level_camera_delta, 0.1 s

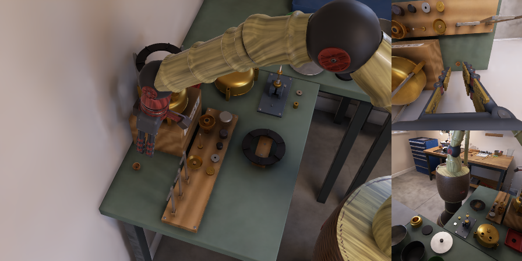R -142 1009 666, -17 98 7, -34 0 -94, 33. Camera 1162, -1 82 57, 100 2 0

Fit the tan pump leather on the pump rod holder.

R473549505499498497500
